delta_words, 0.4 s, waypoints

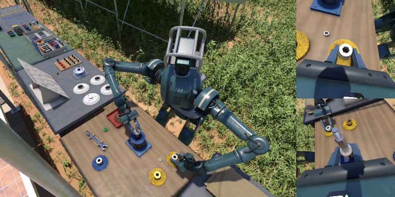R -88 887 587, 47 65 -60, -78 -1 -62, 35. L 148 1028 477, -50 64 59, 76 0 65, 41. Base. Camera 1836, -1 72 70, 100 2 0

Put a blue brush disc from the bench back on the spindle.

R left 1 down 41 tipaway 0 open 23 L right 0 tipaway 0 close 9 B500500500
